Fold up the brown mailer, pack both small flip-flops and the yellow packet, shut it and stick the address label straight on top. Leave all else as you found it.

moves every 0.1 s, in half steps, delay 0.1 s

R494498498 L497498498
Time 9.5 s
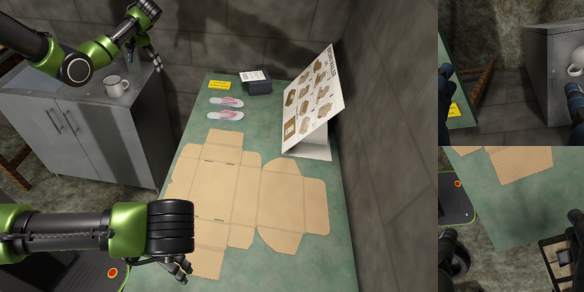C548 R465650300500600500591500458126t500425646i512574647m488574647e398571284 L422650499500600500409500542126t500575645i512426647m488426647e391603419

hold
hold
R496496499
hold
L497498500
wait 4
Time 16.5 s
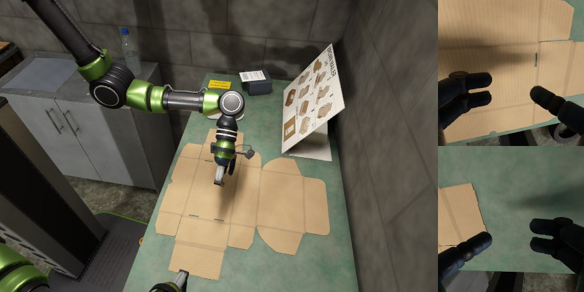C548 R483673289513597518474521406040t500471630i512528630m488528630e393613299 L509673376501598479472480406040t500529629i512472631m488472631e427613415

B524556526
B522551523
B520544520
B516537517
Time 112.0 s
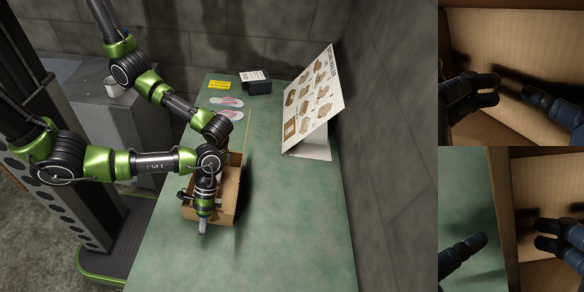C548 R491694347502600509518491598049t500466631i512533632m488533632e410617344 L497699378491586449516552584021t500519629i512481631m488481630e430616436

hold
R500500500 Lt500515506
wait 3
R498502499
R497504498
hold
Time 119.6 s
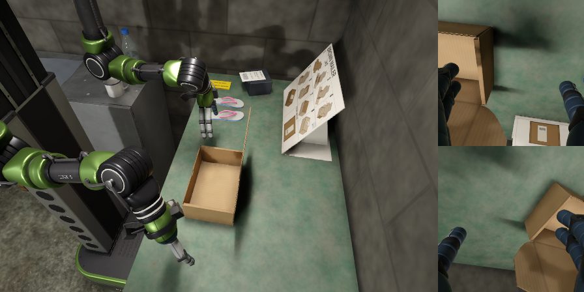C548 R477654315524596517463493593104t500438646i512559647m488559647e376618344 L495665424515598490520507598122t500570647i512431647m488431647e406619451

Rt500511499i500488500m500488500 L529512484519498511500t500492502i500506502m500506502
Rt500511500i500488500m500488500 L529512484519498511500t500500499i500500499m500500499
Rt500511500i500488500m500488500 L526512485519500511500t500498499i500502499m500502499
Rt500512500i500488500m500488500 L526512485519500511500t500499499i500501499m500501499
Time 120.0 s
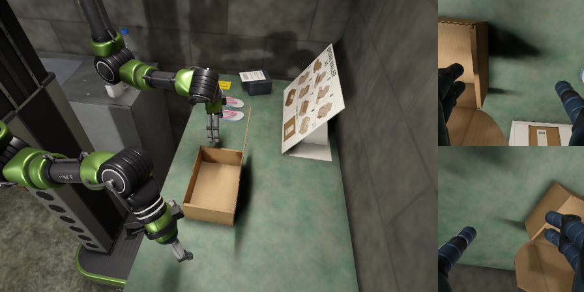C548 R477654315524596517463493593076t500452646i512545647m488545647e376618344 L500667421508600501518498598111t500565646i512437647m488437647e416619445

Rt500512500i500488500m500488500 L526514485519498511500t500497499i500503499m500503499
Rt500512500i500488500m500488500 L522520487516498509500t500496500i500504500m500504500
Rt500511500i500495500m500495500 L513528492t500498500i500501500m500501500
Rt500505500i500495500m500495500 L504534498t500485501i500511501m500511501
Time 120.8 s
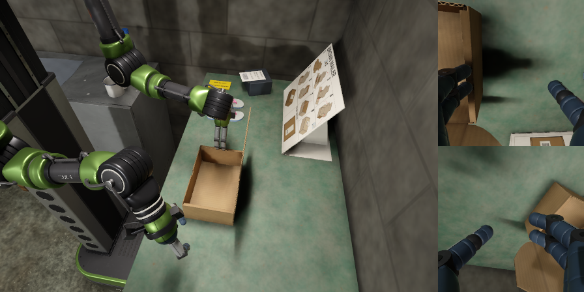C548 R477654315524596517463493593037t500473645i512527646m488527646e376618344 L504675419502599510518490598090t500553647i512446647m488446647e425617440

Rt500498500i500501500m500501500 L498528503
L498528503i500495500m500495500
Rt500496501 Li500494500m500495500
Li500494501m500494500
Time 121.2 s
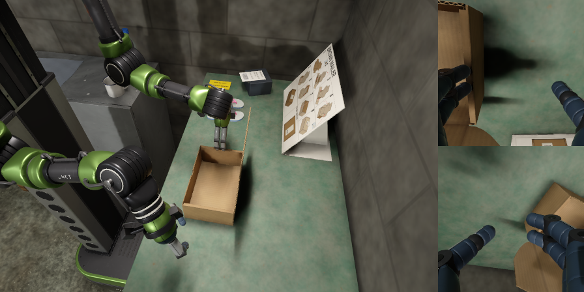C548 R477654316524596517463493593039t500471645i512527646m488527646e376618344 L504676419502600507518493598098t500559645i512444646m488444646e425617440

Li500494501
hold
Li500494501m500495501
hold
Li500494501m500494501
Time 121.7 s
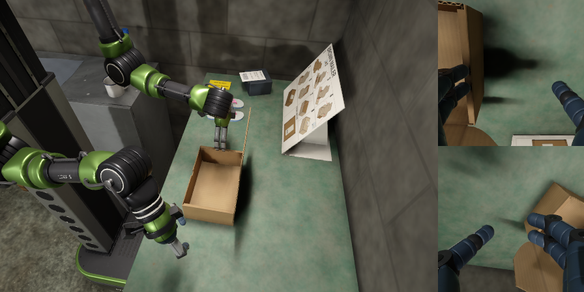C548 R477654316524596517463493593040t500471645i512527646m488528646e376618344 L504676419502600506518493598099t500559645i512443647m488443647e425617440

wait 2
R503500500 Li500494500
R505500496
Li500493500m500494499
R504502498
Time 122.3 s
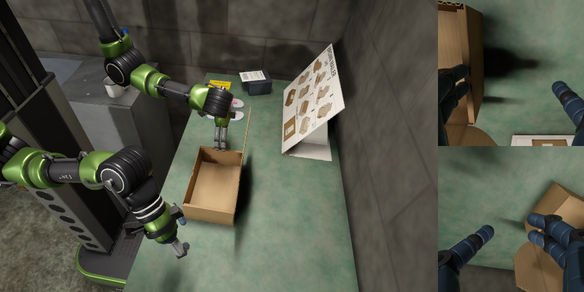C548 R477654315524596517463493593040t500471645i512527646m488528646e376618344 L504676419502600506518494598099t500559645i512443647m488443647e425617441

hold
hold
hold
L496500499
L499470502m500501500
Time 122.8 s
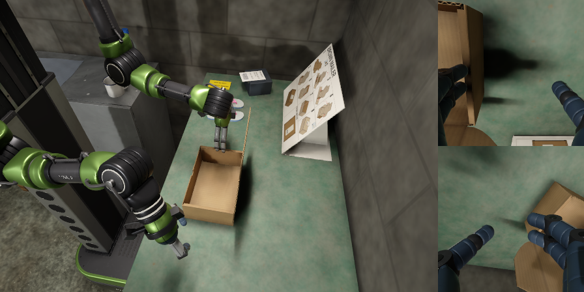C548 R477654315524596517464493593040t500471645i512527646m488528646e376618344 L503679419501600508518492598105t500559645i512437647m488437646e425618440

L501440506i500504500m500504500
L497438520t500496500i500503500m500505500
L501454566495494496500t500495500i500511500m500512500
L507476612490488493500t500491500i500512500
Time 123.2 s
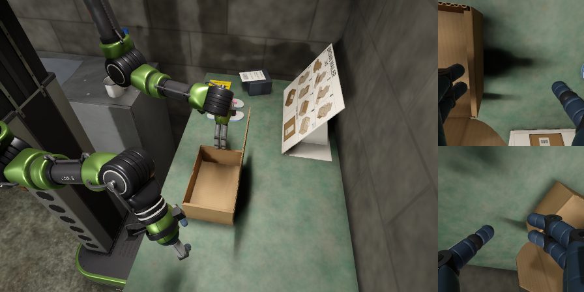C548 R478654315524596517463493593040t500471645i512527646m488528646e376618344 L504670421502599510518490598100t500557645i512439647m488441646e424618441

L509500646488486493500t500489500i500512500m500512500
L510516659489486494500t500492500i500512500m500509501
L507528662491488498500t500495500i500512500
L507536659494488501500t500495500i500512500m500505500
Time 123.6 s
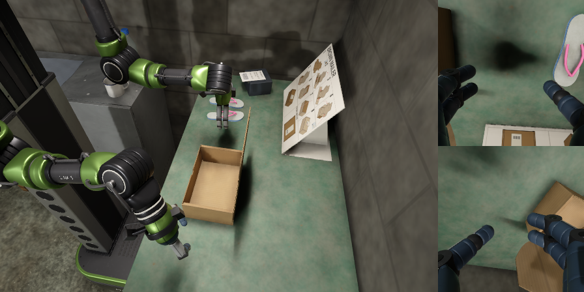C548 R478654315524596517463493593040t500471645i512527646m488528646e376618344 L506670444505600503510497599075t500547645i512454647m488455647e417619447

L508548655496488505500t500495500i500505500m500505500
L508558640497490508500t500495500i500504500m500505500
L505546598500492507500t500495500m500505500
L502526551t500499500i500501500m500501500
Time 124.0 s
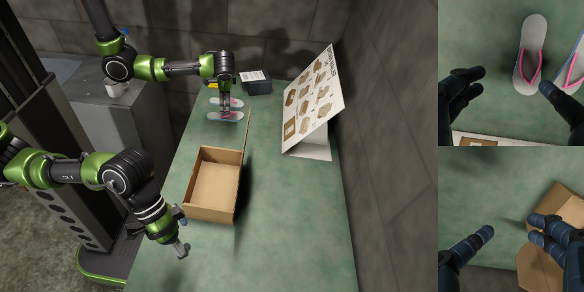C548 R477654315524596517463493593040t500471645i512527646m488528646e376618344 L507678469501600500504500600063t500541645i512463647m488460647e420619450

Lt500490499i500508499m500507499
Lt500497500i500501500m500502500
Lt500490499i500507499m500508499
Lt500502500i500497500m500499500
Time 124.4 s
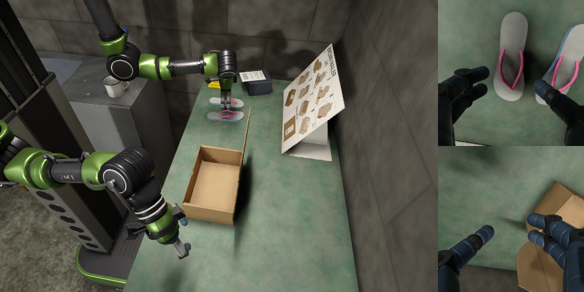C548 R478654315524596517463493593040t500471645i512527646m488528646e376618344 L507680473500600500502500600052t500535645i512467646m488465646e420619450

hold
hold
L502500501
hold
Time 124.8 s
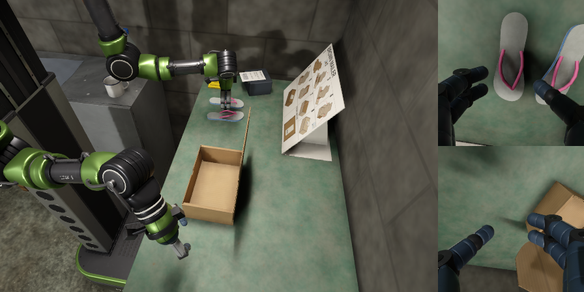C548 R478654315524596517463493593040t500471645i512527646m488528646e376618344 L507680473500600500503500600055t500536645i512465646m488464646e421619450

hold
L498498499
hold
hold
L500540500
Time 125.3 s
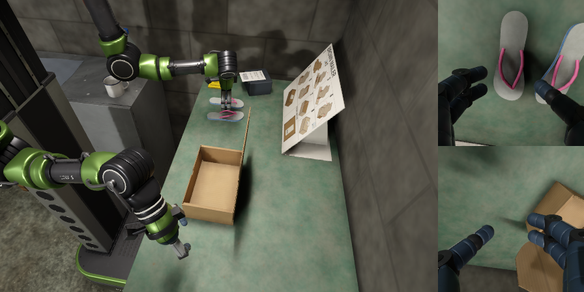C548 R478654315524596517463493593040t500471645i512527646m488528646e376618344 L507680473500600501503499600055t500536645i512464646m488464646e421618450

L503576500
L501584498
L500564500498502499500
L497540500
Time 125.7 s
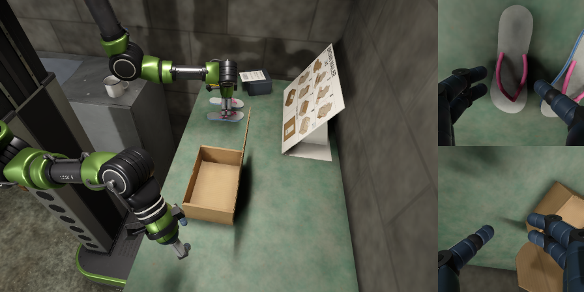C548 R478654315524596517463493593040t500471645i512527646m488528646e376618344 L508692473500600500503500600055t500537645i512464646m488464646e423618450

L497524500t500496500i500504500m500504500
Lt500488500i500512500m500512500
hold
Lt500489500i500512500m500512500
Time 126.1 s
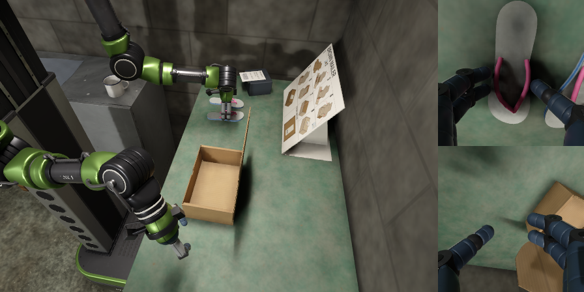C548 R477654315524596517463493593040t500471645i512527646m488528646e376618344 L508695473500600500503500600039t500528645i512472647m488473646e423618450

Lt500499500i500501500m500500499
Lt500495498i500504499m500503499
Lt500490496i500507497m500506498
Lt500488496i500509497m500508498
Lt500488497i500511497m500510498
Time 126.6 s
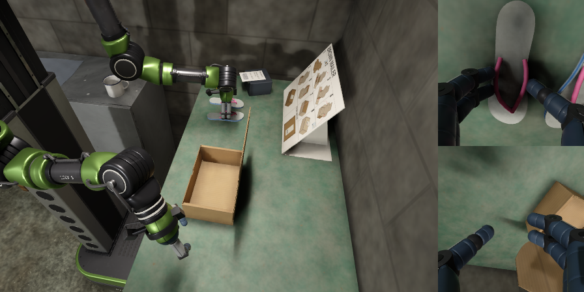C548 R478654315524596517463493593040t500471645i512527646m488528646e376618344 L508695473500600500503500600034t500525644i512474646m488474646e423618450

L500486500
L498470499m500510498
L498444499i500510498
L495426496501504498500t500490498m500510498
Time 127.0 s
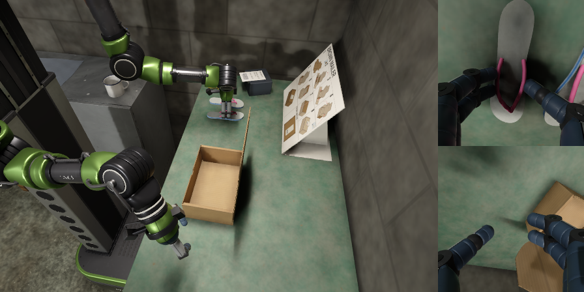C548 R478654315524596517463493593040t500471645i512527646m488528646e376618344 L508693473500600500503500600029t500523644i512477646m488476646e423618450

L491420478505522494500
L483424453510544490500
L477434421512562487500t500490497i500509498m500510497
L473442395512570487500
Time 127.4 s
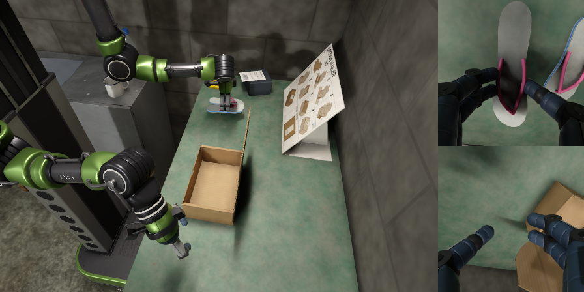C548 R478654315524596517463493593040t500471645i512527646m488528646e376618344 L507680468504600503518496598028t500522644i512478646m488477646e413619449

L473452378512572487500
L475460369511570488500
L475468362509566487500t500489497i500506499m500512497
L476472361508562489500
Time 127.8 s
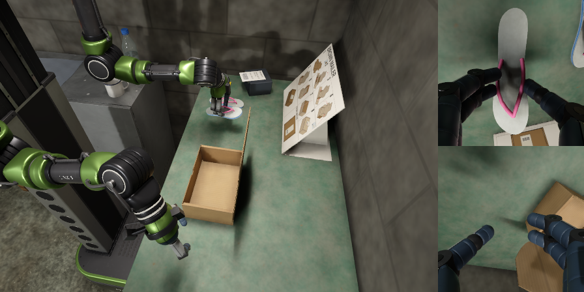C548 R477654315524596517463493593040t500471645i512527646m488528646e376618344 L503672448513599507555486582025t500521644i512481646m488477646e401619452

L477476359509560492500
L478478357509558492500m500514496
L478482357508558493500
L478484357508558493500
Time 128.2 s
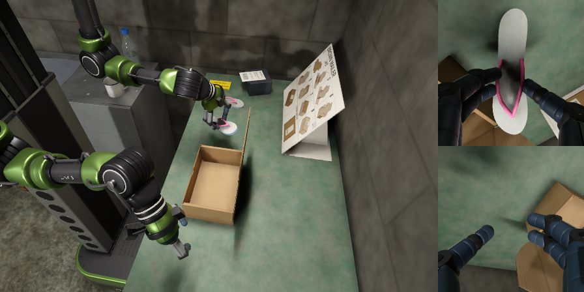C548 R478654315524596517463493593040t500471645i512527646m488528646e376618344 L500668425521597507579478558025t500521644i512481646m488477647e400619455

L480486356508560493500
L482488355509562492500
L484490357509566492500
L486492361507570490500
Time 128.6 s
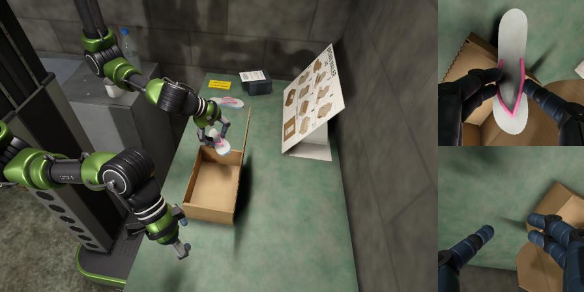C548 R478654315524596517463493593040t500471645i512527646m488528646e376618344 L497665401528596505592472526025t500521644i512481646m488477647e405619454

L491496367504570491500
L497500383502566491500
L499502420500546493500
hold
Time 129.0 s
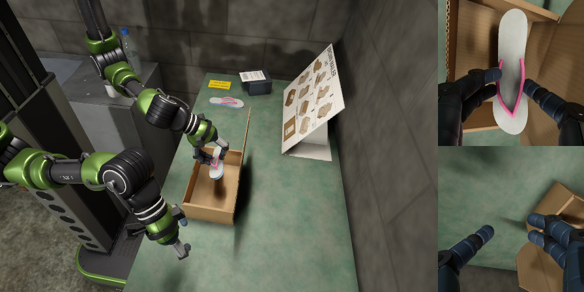C548 R478654315524596517463493593040t500471645i512527646m488528646e376618344 L497665379533594497594467488025t500521644i512481646m488477647e408619450

hold
L500500497
R499498502
hold
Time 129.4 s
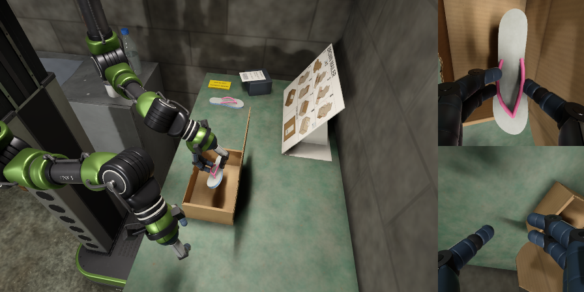C548 R477654315524596517463493593040t500471645i512527646m488528646e376618344 L497665376534594494592466482025t500521644i512481646m488477647e408619450

L503514500
L511544498
L517572497
L520588497
